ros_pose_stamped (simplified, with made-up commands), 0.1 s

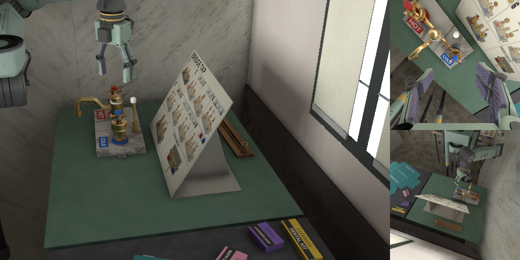R 508 133 1003, 0 0 -100, 74 -67 0, 81. Base. Camera 428 -1088 1456, 22 86 -46, 97 -24 2
pose: {position: {x: 0.5081, y: 0.1330, z: 1.0032}, orientation: {x: -0.915, y: -0.404, z: -0.001, w: 0.001}}
gripper: {position: 0.0805}
base: {forward: 0.0000, left: 0.0000, turn_left: 0.000}

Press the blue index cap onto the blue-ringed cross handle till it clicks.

finished: true
